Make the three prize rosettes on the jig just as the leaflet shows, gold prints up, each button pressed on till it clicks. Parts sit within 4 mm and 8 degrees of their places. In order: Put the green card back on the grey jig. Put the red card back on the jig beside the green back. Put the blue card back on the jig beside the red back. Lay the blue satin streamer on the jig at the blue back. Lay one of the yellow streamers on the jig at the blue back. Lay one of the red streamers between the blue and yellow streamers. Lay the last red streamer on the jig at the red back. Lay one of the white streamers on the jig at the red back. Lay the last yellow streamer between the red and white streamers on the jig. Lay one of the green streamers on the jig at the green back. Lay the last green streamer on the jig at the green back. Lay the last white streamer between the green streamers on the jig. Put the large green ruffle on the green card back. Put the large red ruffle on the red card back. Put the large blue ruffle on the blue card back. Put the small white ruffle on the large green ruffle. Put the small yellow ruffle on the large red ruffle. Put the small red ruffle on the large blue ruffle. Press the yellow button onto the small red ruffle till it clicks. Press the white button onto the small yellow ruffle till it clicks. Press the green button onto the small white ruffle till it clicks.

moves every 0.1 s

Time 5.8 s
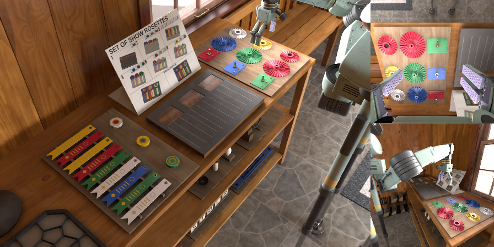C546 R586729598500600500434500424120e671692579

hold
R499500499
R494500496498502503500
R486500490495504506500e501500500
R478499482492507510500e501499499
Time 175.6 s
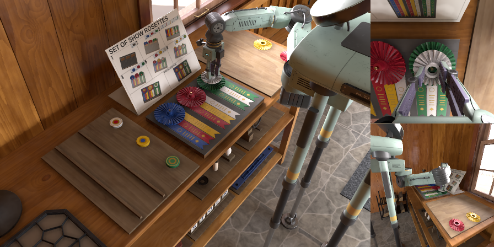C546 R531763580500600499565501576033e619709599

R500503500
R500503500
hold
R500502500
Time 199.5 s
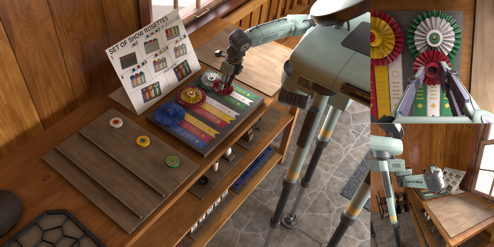C546 R544767567484598514565500576033e636713595

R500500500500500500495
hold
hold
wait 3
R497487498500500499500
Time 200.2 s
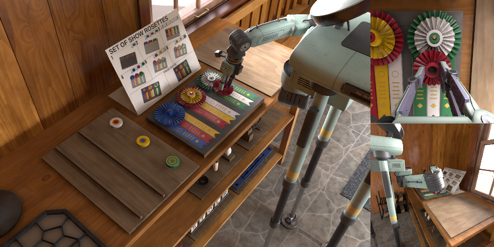C546 R544767566484598514565500576033e636713595

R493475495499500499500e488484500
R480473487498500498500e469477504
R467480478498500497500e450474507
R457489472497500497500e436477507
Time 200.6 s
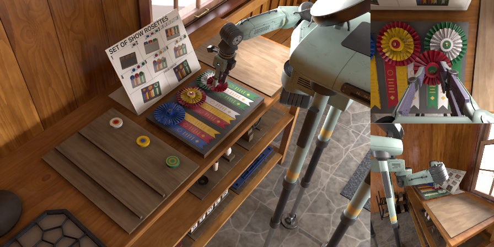C546 R534757560488599511565499576034e624704596

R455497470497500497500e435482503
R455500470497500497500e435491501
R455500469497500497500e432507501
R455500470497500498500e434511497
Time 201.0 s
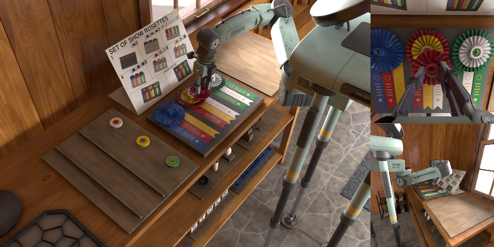C546 R516756548493600507565499576033e596700597

R454501470497500498500e438505490
R454501469497500497500e442499484
R455500470497500497500e446499481
R455500470497500497500e448501478
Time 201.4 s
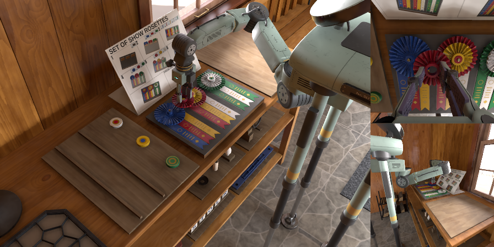C546 R497757535498600503565499576033e571702591

R458502472497500498500e454503478
R470510480498499499500e468507484
R482516488e482509492
R492513496499500501500e493507498
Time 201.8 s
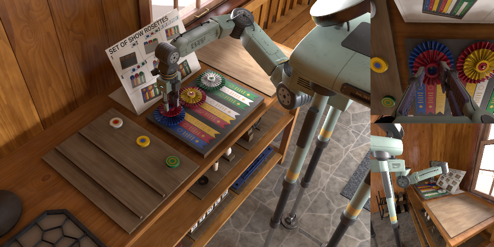C546 R486761527500600501565499576033e556704584

R498505499
hold
hold
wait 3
R500501500
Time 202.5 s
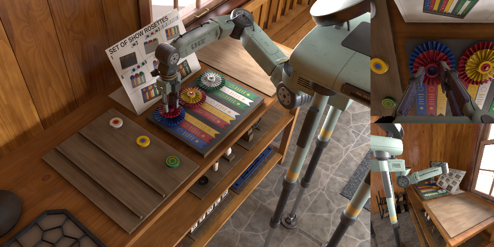C546 R486761527500600500565500576033e556704585

R499503500
R499504500
R500504500
R500503500
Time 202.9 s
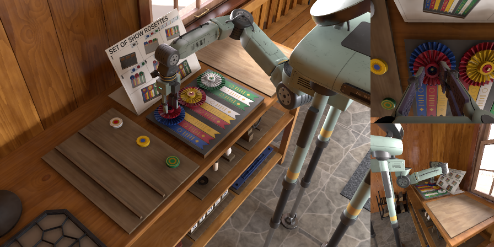C546 R485763527500600500565500576033e556705585

R500502500
R500502500
R500502500
R500502500
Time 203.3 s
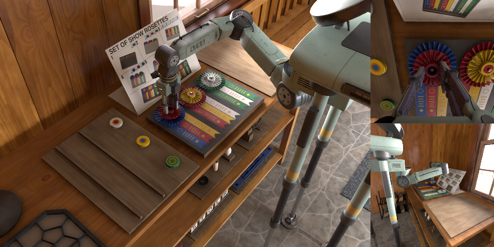C546 R485764527500600500565500576033e556706585

R500502500
R500503500
R500504500
R500505500
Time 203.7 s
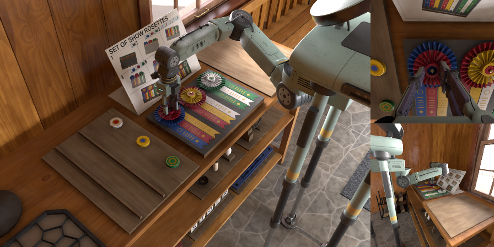C546 R485765527500600500565500576033e556706585

R500505500
R500504500
hold
hold
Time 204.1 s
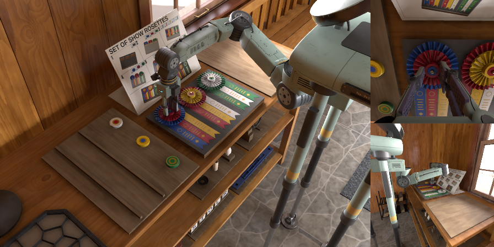C546 R485766527500600500565500576033e555707585

R500501500500500499510
hold
hold
hold
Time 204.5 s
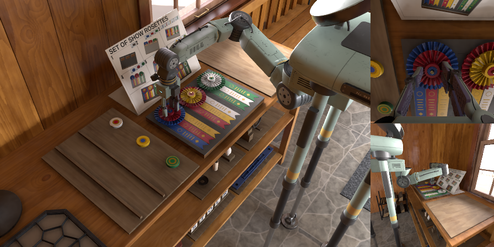C546 R485767527501600500565499576043e555707585

hold
hold
R498487498
R495475493500500501521e496486492
R486473480e485485483
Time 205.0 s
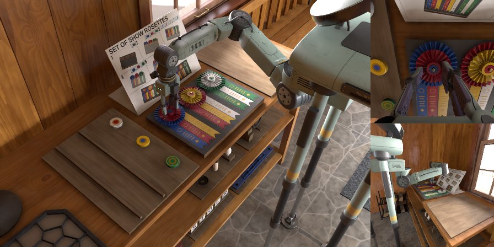C546 R485762526500600500565500576044e554705584

R477481468500500500500e472488473
R471490460e464495467
R469497458e463499464
R469501458e465503463
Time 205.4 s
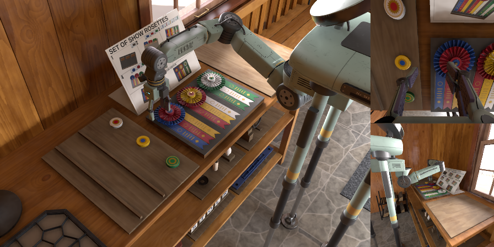C546 R474756512501600500565500576064e541702571

R468503457e466504460
R472513462e471509464
R476523466e475515469
R485528479e484516482
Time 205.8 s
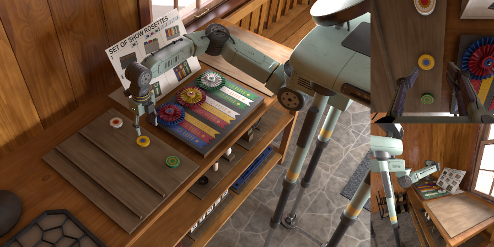C546 R462761496501600500565499576064e529706556

R492525491e493512494
R498516499
R500507500
hold
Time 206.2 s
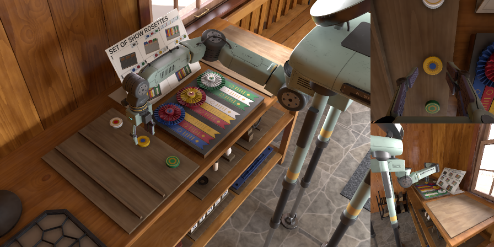C546 R460768493500600500565500576064e527709554

hold
hold
R500508501
R500515502
R500518502
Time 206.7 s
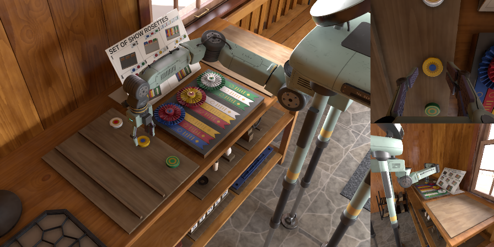C546 R460771493500600500565500576064e527711555

R500514501
R500509500
hold
hold
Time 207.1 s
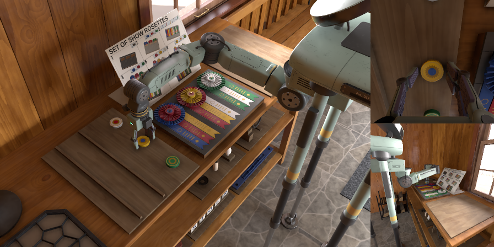C546 R460775494500600500565500576064e526713555

R500500500500500500476
hold
hold
hold
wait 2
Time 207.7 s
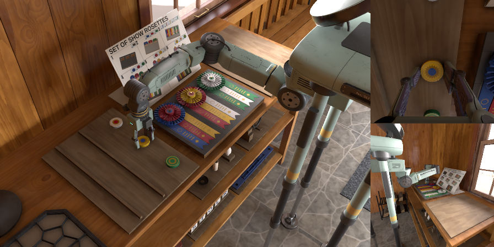C546 R460775494500600500565500576051e526713555

hold
hold
hold
hold
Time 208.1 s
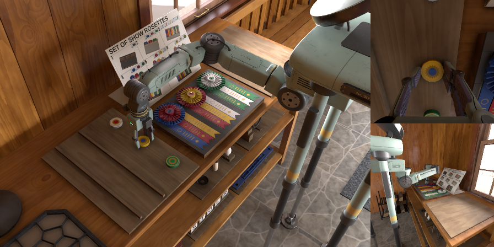C546 R460775494500600500565500576050e526713555

hold
hold
R500485500e502490499
R501470501e504483499
